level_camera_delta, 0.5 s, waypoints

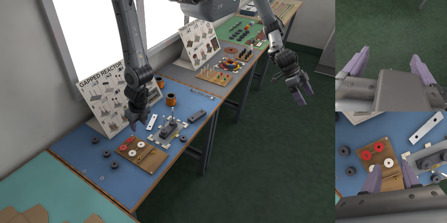R -133 669 672, -9 98 19, 74 -7 67, 43. L 633 625 799, 52 71 -48, -68 0 -73, 94. Base. Camera 799, -1 66 75, 100 1 0

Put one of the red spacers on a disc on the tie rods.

R424565467479476488500 L500500500 B500500500
